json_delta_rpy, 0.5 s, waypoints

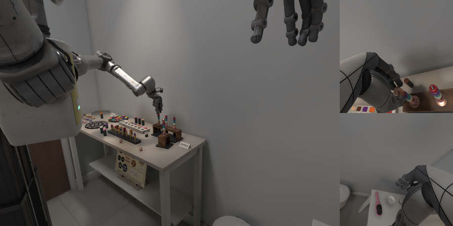R 500 -454 1338, 0 0 -100, 100 0 0, 104, tips 9 -10 133, 25 112 135, 7 113 135, -11 113 131. L 587 425 972, 0 -2 -100, -67 -74 1, 18, tips 16 -34 134, 26 -67 135, 7 -69 135, -11 -47 60. Base. Camera 169 -697 1298, 39 88 -27, 91 -42 -2

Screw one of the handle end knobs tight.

{"right": {"position": {"x": 0.2, "y": -0.2, "z": -0.1}, "thumb": {"thumb_x": 0.0, "thumb_y": 0.1, "thumb_z": 0.0}}, "left": {"position": {"x": 2.0, "y": -0.7, "z": 0.1}, "rotation": {"roll": 0.7, "pitch": 0.4, "yaw": 57.4}, "grip": 0.14, "thumb": {"thumb_x": -0.3, "thumb_y": -0.2, "thumb_z": 0.6}, "index": {"index_x": 0.0, "index_y": 1.4, "index_z": 0.0}, "middle": {"middle_x": 0.0, "middle_y": 4.0, "middle_z": 0.3}, "ring": {"ring_x": 0.0, "ring_y": 4.0, "ring_z": 11.0}}, "base": {"forward": 0.0, "left": 0.1, "turn_left": 0.0}}
